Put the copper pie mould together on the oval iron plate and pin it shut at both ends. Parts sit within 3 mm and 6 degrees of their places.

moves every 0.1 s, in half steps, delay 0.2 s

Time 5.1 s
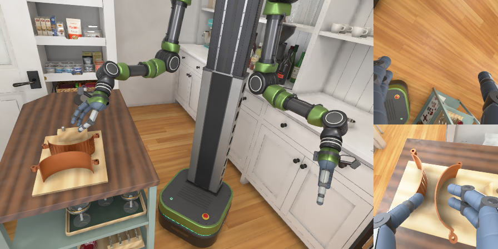C531 R408616432447573457437500578036t500473646i512526646m488526646e482575537 L627631384505594467439477424126t500575645i512426647m488426647e593576491

hold
R503520495
R504540491
R504556491500498500500
R502552493
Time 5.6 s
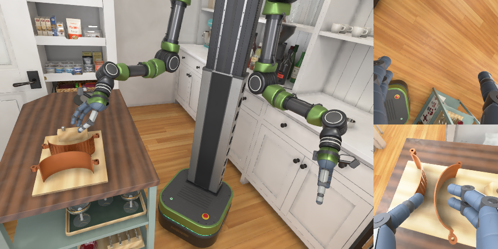C531 R408619432447573457437500578036t500473646i512526646m488526646e481575536 L627631384505594467439477424126t500575645i512426647m488426647e593576491

R500536498
R500516500
hold
hold
hold
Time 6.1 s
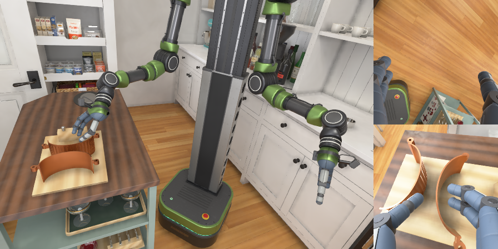C531 R408626431447573457437500577036t500473646i512526646m488526646e480574535 L627631384505594467439477424126t500575645i512426647m488426647e593576491

hold
R499516502t500505500i500496500m500496500
R499536502
R499552502t500505500i500496500m500496500
R500556502t500505500i500496500m500496500
R500548502t500505500i500496500m500496500
R503538503t500505500i500496500m500496500
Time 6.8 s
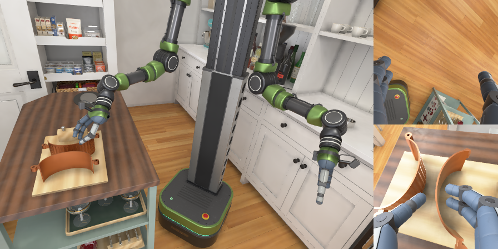C531 R408632431447573457437500577027t500478646i512522646m488522646e479574534 L627631384505594467439477424126t500575645i512426647m488426647e593576491

R500520502t500505500i500496500m500496500
Rt500505500i500496500m500496500
Rt500505500i500496500m500496500
Rt500505500i500496500m500496500
Rt500505500i500496500m500496500
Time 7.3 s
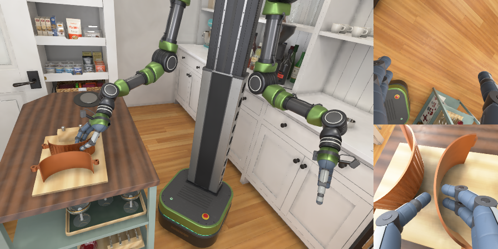C531 R408639431447573457437500577013t500486646i512516646m488516646e479574533 L627631384505594467439477424126t500575645i512426647m488426647e593576491

Rt500505500i500496500m500496500
Rt500505500i500496500m500496500
Rt500501500i500496500m500496500
Ri500496500m500496500
Rt500506497i500497498m500496498
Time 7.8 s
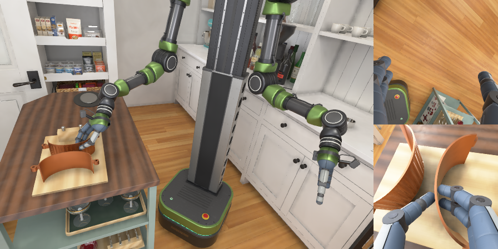C531 R408639431447573457437500577001t500492646i512511646m488511646e479574533 L627631384505594467439477424126t500575645i512426647m488426647e593576491

Rt500519490i500489494m500489494
Rt500529482i500481490m500481490
Rt500529480i500478488m500478488
Rt500528481m500477488
Rt500527482
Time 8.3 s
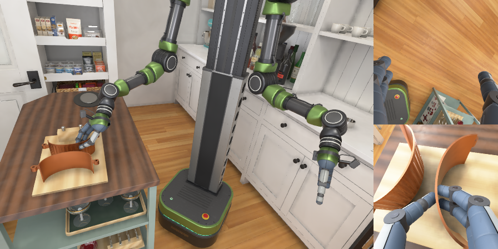C531 R408639431447573457437500577000t500495644i512509646m488509646e479574533 L627631384505594467439477424126t500575645i512426647m488426647e593576491

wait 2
R502494501503506505500
R502488501509510510500
R504484499514516515500
R504476499516516517500
R504456499512512514500
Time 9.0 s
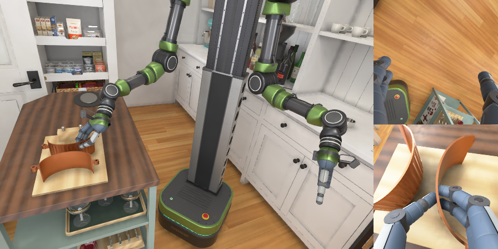C531 R408638431443572461440495580000t500495644i512509646m488509646e480574533 L626631384505594467439477424126t500575645i512426647m488426647e593576491

R502430501
R500408502
R501398504500502500500
R499404502
R499422502t500526483i500476488
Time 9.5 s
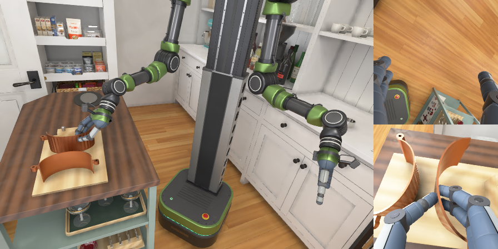C531 R408626430436570470445486583000t500496644i512509646m488509646e482574534 L627631384505594467439477424126t500575645i512426647m488426647e593576491

R499452502
R500476502
hold
hold
hold
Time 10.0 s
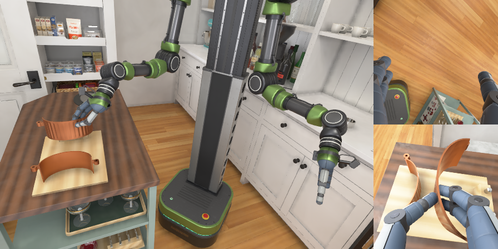C531 R408613430436571470446486583000t500496644i512509646m488509646e482574534 L627631384505594467439477424126t500575645i512426647m488426647e593576491

R486498534500510502500
R471500567500522502500
R456504601500534500500
R450508615500540500500i500475486
R445512622500542500500
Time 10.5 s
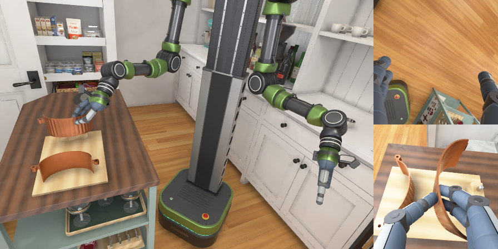C531 R404614439433571477455486588000t500496644i512509646m488509646e484575538 L627631384505594467439477424126t500575645i512426647m488426647e593576491

R446516624500542502500
R446518624500542502500
R445520622500544502500
R445520622500544502500
R445520622500544502500t500525484m500477487
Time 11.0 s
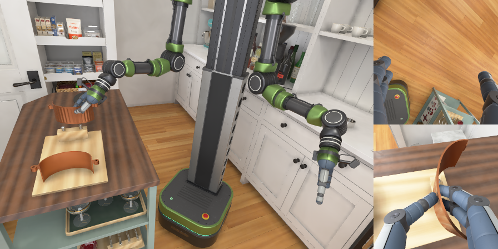C531 R392617466429571498484486598000t500496644i512509646m488509646e489576546 L627631384505594467439477425126t500575645i512426647m488426647e593576491

R445522622500542502500
R445522622500542502500
R445524622502542500500
R445522622502544500500
R443522623502544501500
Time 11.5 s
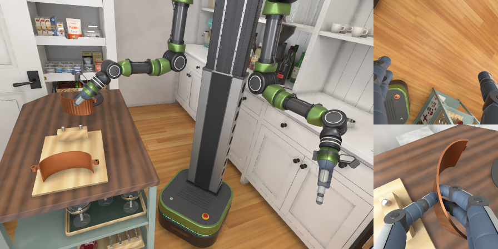C531 R380622492432570520515486598000t500496644i512509646m488509646e490576549 L627631384505594467439477425126t500575645i512426647m488426647e593576491

R443522623502544501500
R443524623500542502500
R443522623500542502500
R443524623500542502500
R443522623502544501500
